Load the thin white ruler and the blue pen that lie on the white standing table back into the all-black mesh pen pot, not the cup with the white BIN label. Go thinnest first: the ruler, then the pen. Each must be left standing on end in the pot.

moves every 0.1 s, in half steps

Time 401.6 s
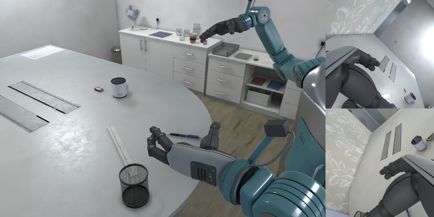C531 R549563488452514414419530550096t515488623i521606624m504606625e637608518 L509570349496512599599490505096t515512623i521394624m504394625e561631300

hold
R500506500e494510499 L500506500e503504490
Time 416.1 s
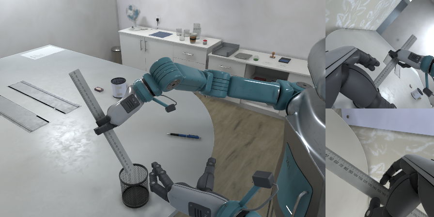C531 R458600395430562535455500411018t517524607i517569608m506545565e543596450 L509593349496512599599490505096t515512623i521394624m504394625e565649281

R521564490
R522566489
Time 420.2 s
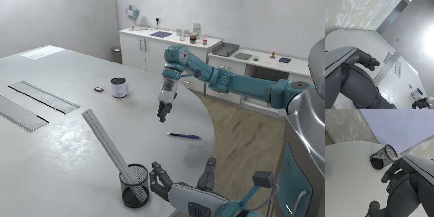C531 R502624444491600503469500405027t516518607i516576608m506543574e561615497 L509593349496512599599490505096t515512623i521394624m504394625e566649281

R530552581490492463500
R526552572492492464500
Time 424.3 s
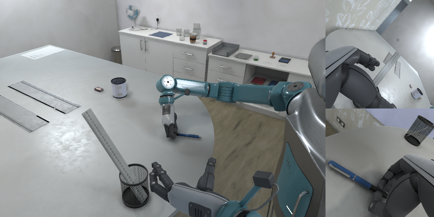C531 R511661464525597493476500403000t518534606i519555608m506543574e569630502 L509593349496512599599490505096t515512623i521394624m504394625e566649281

Rt500502499i500498498m500500497
hold
Rt500503499i500497499m500500497
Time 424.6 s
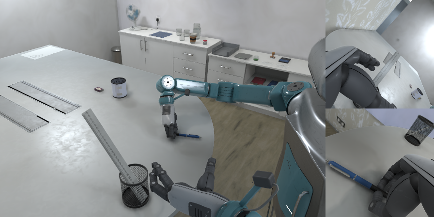C531 R511661464525597493476500403000t518535605i519555607m506543572e569630502 L509593349496512599599490505096t515512623i521394624m504394625e566649281

Rm500500497
hold
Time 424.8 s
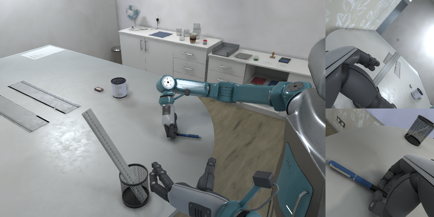C531 R511661464525597493476500403000t518535605i519555607m506543570e569630502 L509593349496512599599490505096t515512623i521394624m504394625e566649281

R500506500t500502500m500500497e501494503
R500500500
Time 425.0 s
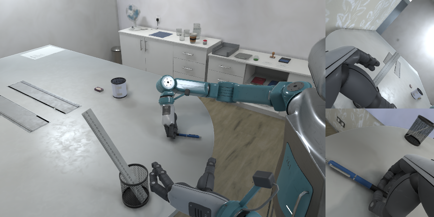C531 R511661464525597494476500403000t518535605i519555607m506543569e569630502 L509593349496512599599490505096t515512623i521394624m504394625e566649281

R500492500m500500497
R500484500
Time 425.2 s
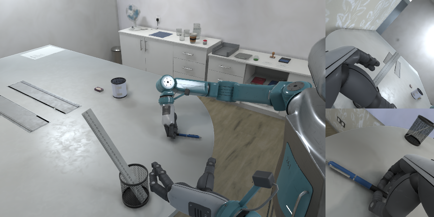C531 R511661464525597494476500403000t518535606i519555607m506543567e569629502 L509593349496512599599490505096t515512623i521394624m504394625e566649281

R500476500t500501500i500498500m500501499
R499470497
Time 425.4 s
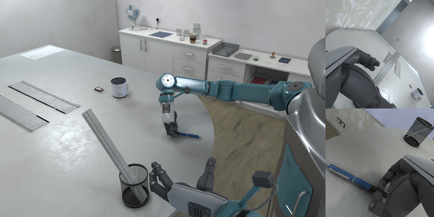C531 R511658464525597494476500403000t518535606i519555608m506544566e569628502 L509593349496512599599490505096t515512623i521394624m504394625e566649281

R497464494m500500501
R492454485501500503500t500503499i501497499m500500502
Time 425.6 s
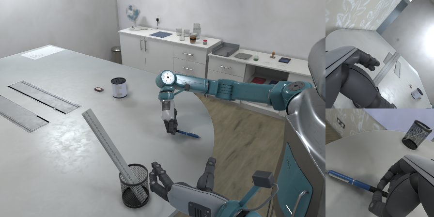C531 R510655463525597494476500403000t518534606i519555608m506544566e568627502 L509593349496512599599490505096t515512623i521394624m504394625e566649281

R490444477502500505500
R485432463503500511500
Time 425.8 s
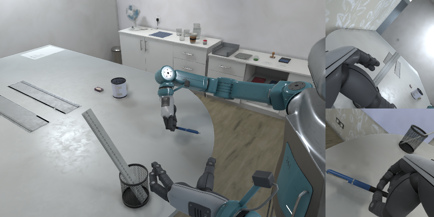C531 R509649461523597494476500403000t518535606i519555608m506544568e566624501 L509593349496512599599490505096t515512623i521394624m504394625e566649281

R480424451504500518500
R475422440506502528500
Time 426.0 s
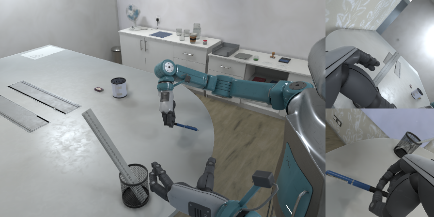C531 R507641456517598496476500403000t518535606i519555608m506544568e564621499 L509593349496512599599490505096t515512623i521394624m504394625e566649281

R471426433508502533500
R470430428508500536500
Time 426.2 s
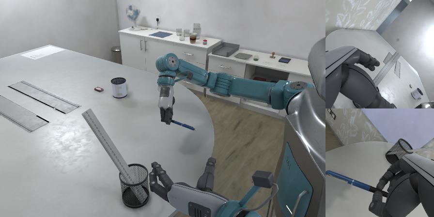C531 R504633449505600499475500403000t518535606i519555608m506544568e561618497 L509593349496512599599490505096t515512623i521394624m504394625e566649281

R470436424508500536500
R467440420508502536500e473464470
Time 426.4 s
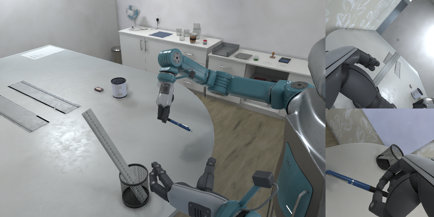C531 R500626441492600503475500403000t518535606i519555608m506544568e558615494 L509593349496512599599490505096t515512623i521394624m504394625e566649281

R466444417509502534500
R464448416509500534500
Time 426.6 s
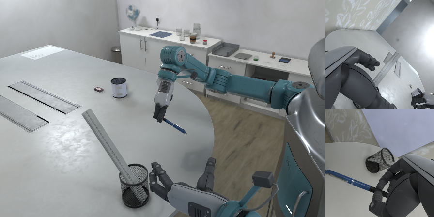C531 R495619433479598506474501403000t518535606i519555608m506544568e555611490 L509593349496512599599490505096t515512623i521394624m504394625e566649281

R464450414508500536500
R465454415508502536500i500497498
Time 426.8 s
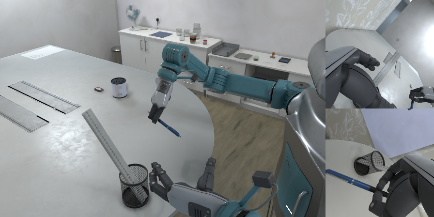C531 R491614424467594510474501403000t518535606i519555608m506544568e552608484 L509593349496512599599490505096t515512623i521394624m504394625e566649281

R465458415508502536500t501503499i500496498m500500499
R464464416508500536500t501504499
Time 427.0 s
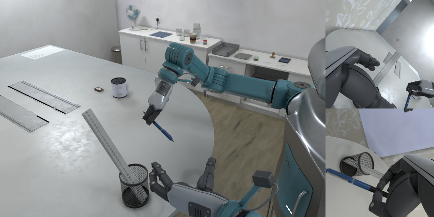C531 R487609415455588513473501404000t518535606i519555608m506544568e549605478 L509593349496512599599490505096t515512623i521394624m504394625e566649281

R465468419508500536500i501496498m500500498
R467474424510500537500m500500498
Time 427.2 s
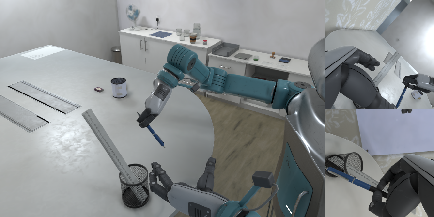C531 R482605406444581516473500404000t518535607i519554608m506544567e547602472 L509593349496512599599490505096t515512623i521394624m504394625e566649281

R469480430510502537500
R473488439508502536500t500504498
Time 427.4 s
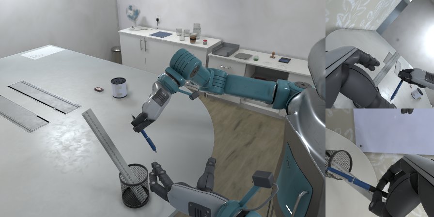C531 R479602398434572520472501404000t518535607i519554608m507544565e545601467 L509593349496512599599490505096t515512623i521394624m504394625e566649281

R478492446508500533500
R483496455508498529500t500503498
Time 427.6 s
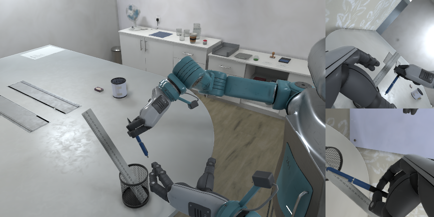C531 R476601392426563522472500404000t518535607i519554608m507544565e544601463 L509593349496512599599490505096t515512623i521394624m504394625e566649281

R485502463506498523500t501502499i500497498
R487510473505500516500m500500501
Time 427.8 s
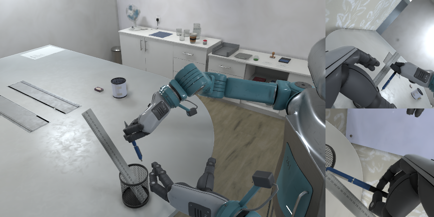C531 R474601388420556523472500404000t518535606i519554608m507544565e544602460 L509593349496512599599490505096t515512623i521394624m504394625e566649281

R490516479503500513500m500500502
R495512488501500507500
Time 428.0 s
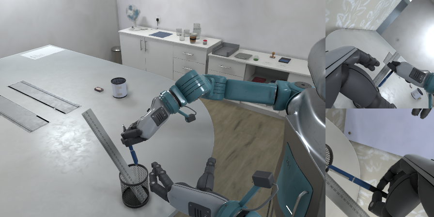C531 R473602386418551524472500404000t518535607i519554608m507544566e543603459 L509593349496512599599490505096t515512623i521394624m504394625e566649281

R499506497
hold
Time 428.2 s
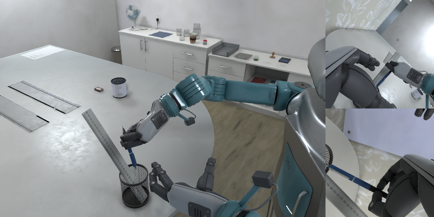C531 R473603386417550524472500404000t518535607i519554608m507544567e543603459 L509593349496512599599490505096t515512623i521394624m504394625e566649281

hold
R512520499
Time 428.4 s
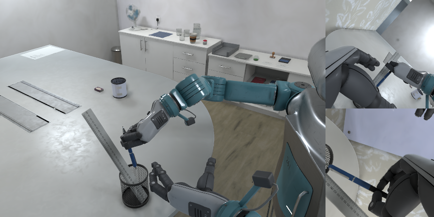C531 R473603386417550524472500404000t518535607i519554608m507544567e543604459 L509593349496512599599490505096t515512623i521394624m504394625e566649281

R521544499e502520519
R521564499
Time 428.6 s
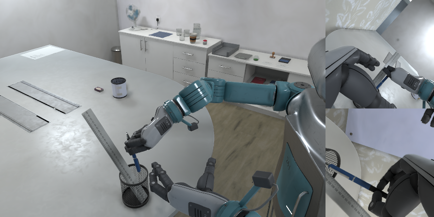C531 R475609386417550524472500404000t518535607i519554608m507544567e543606460 L509593349496512599599490505096t515512623i521394624m504394625e566649281

R514570498
R511568497
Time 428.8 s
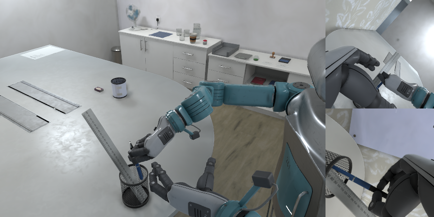C531 R477617385417550524472500404000t518535607i519554608m507544567e543610462 L509593349496512599599490505096t515512623i521394624m504394625e565649280

R508560497
R508550497
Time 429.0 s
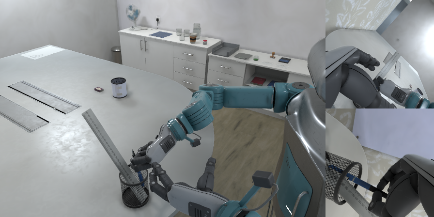C531 R477623385417551524472500404000t518535607i519554608m507544567e544614463 L509593349496512599599490505096t515512623i521394624m504394625e565649280

R506540497
R504532497
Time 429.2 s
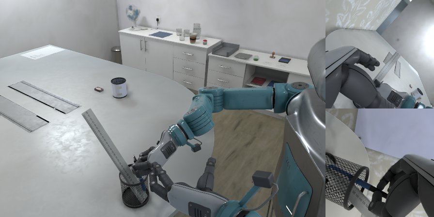C531 R478627385417551524472500404000t518535607i519554608m507544567e544617463 L509593349496512599599490505096t515512623i521394624m504394625e565649280

R503522499
R502512501
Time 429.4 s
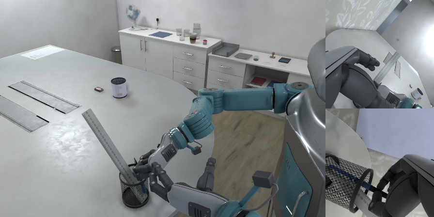C531 R478629385417551524472500404000t518535607i519554608m507544567e544619463 L509593349496512599599490505096t515512623i521394624m504394625e565649280

hold
hold
hold
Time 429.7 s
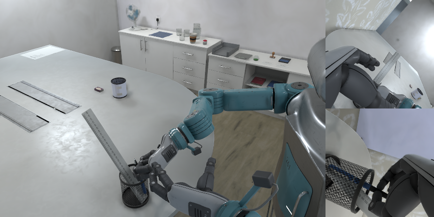C531 R478629385417551524472500404000t518535607i519554608m507544567e544619463 L509593349496512599599490505096t515512623i521394624m504394625e565649280

R500500500t500501499i500499499
Rt501500500i500499500
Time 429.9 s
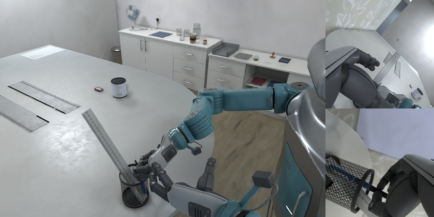C531 R478629385417551524472500404000t518534606i519555608m507544567e544619463 L509593349496512599599490505096t515512623i521394624m504394625e565649281

Rt500499500i500501500
Rt500498500i500502500
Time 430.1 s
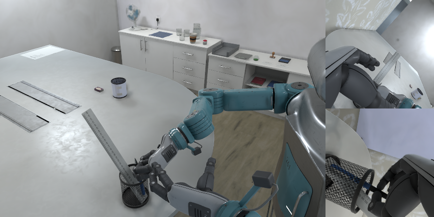C531 R478629385417551524472500404001t519534607i519555609m507544567e544619463 L509593349496512599599490505096t515512623i521394624m504394625e565649281

Rt500497500i500503499
Rt500497500i500503500
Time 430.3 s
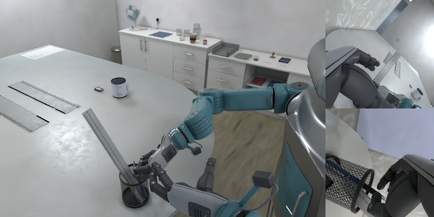C531 R478629385417551524472500404004t519532607i519557608m507544567e544619463 L509593349496512599599490505096t515512623i521394624m504394625e565649281

Rt499493501i499510500m500500502
Rt499493500i499510500m500499505
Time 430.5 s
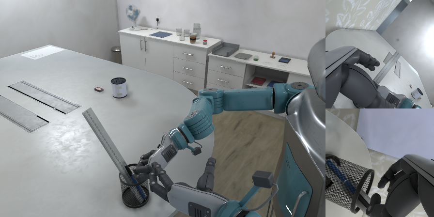C531 R478629385417551524472500404010t518528607i518563608m507544568e544619463 L509593349496512599599490505096t515512623i521394624m504394625e565649281

Rt499496500m500500505
Rm500500504
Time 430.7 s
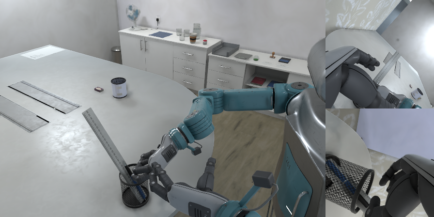C531 R478629385417551524472500404015t518525607i518567608m507544572e544619463 L509593349496512599599490505096t515512623i521394624m504394625e565649281

Ri499501500m500500503
hold
R504492500
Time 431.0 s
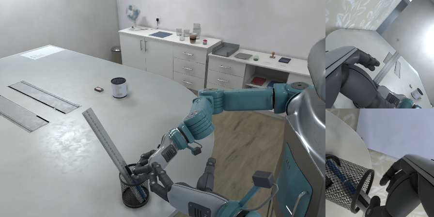C531 R478629385417551524472500404015t518526607i517568608m507543574e544619463 L509593349496512599599490505096t515512623i521394624m504394625e565649281

R510478498
R518464500
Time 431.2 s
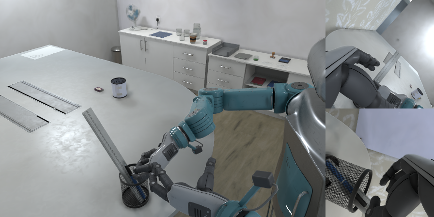C531 R479627385417551524472500404015t518526607i517568608m507543574e544618463 L509593349496512599599490505096t515512623i521394624m504394625e565649281

R525454504
R531444514
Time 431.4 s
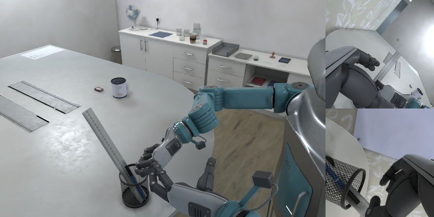C531 R482622385417551524472500404015t518526607i517568608m507543574e544615464 L509593349496512599599490505096t515512623i521394624m504394625e565649281

R538432522
R544426527
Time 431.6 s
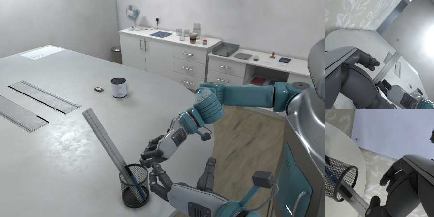C531 R486615387417550524472500404015t518526607i517568608m507543574e544612466 L509593349496512599599490505096t515512623i521394624m504394625e565649281

R547422531e507448526
R545426535
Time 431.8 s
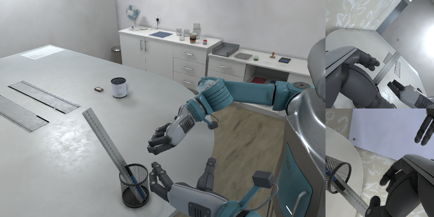C531 R491607390417550524472500404015t518526607i517568608m507543574e545607468 L509593349496512599599490505096t515512623i521394624m504394625e565649281

R543432531
R535442525
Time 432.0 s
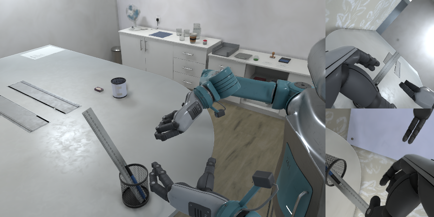C531 R496599394417550524472500404015t518526607i517568608m507543574e546602471 L509593349496512599599490505096t515512623i521394624m504394625e565649281

R528452519
R520468513
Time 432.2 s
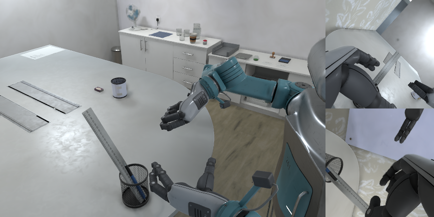C531 R499594396417551524472500404015t518526607i517568608m507543574e547599472 L509593349496512599599490505096t515512623i521394624m504394625e565649281

R508484506
hold
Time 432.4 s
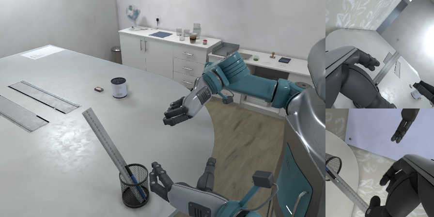C531 R500592397417551524472500404015t518526607i517568608m507543574e547598472 L509593349496512599599490505096t515512623i521394624m504394625e565649281

hold
hold
